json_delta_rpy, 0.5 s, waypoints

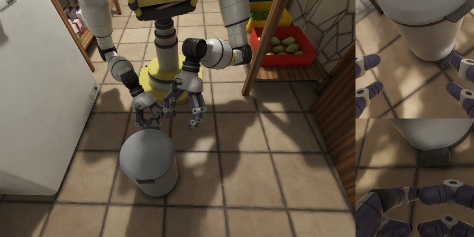R 558 -208 147, 59 26 -76, -13 -90 -41, 0, tips 0 0 235, 29 18 173, -29 18 173, -29 -18 173. L 687 -74 356, 51 -34 -79, -77 -60 -23, 127, tips 29 76 234, 29 -76 235, -29 -76 235, -29 76 235. Camera 1180 -184 1072, -57 10 -82, 25 97 -5

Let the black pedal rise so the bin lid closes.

{"done": true}
